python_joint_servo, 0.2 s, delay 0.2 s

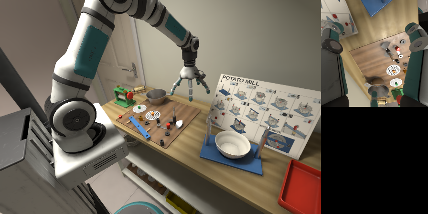R joints -7 31 94 0 55 -114, 628 67 1249, 0 0 -100, -52 85 0, 158, tips 0 -104 138, 98 -32 138, 61 84 138, -61 83 138, -99 -32 138. Torso joints 956. Base. Camera 96 -456 1650, 44 70 -56, 81 -58 -10
arm.servo_j([-0.117, 0.548, 1.638, -0.004, 0.954, -1.998])
arm.gripper.move(0.158)
arm.move_thumb(0.000, -0.104, 0.138)
arm.move_index(0.098, -0.032, 0.138)
arm.move_middle(0.061, 0.084, 0.138)
arm.move_ring(-0.061, 0.083, 0.138)
arm.move_little(-0.099, -0.032, 0.138)
torso.move(0.956)
base.move(0.000, 0.000, 0.000)

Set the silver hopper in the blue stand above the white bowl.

arm.servo_j([-0.288, 0.625, 1.562, -0.003, 0.953, -1.957])
arm.move_middle(0.060, 0.083, 0.138)
arm.move_ring(-0.061, 0.084, 0.138)
